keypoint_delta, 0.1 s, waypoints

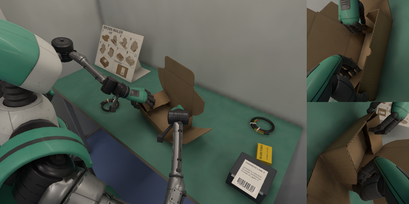R 106 619 592, 54 80 26, -51 6 86, 0, tips 14 40 123, 22 52 126, 5 52 123, -12 52 120, -28 50 110. L -73 604 704, 17 91 38, -98 14 12, 53, tips 16 -13 124, 21 -81 126, 4 -81 125, -12 -76 122, -28 -78 110. Base. Camera 668, -3 63 77, 100 5 0

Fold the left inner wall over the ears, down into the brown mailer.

R501508500499501499499501498t509530485i497477488m500495497r500500500l500501500 L504501503503499499494502500t499498500i500500500m500499500r500500500l500500500 B500500500
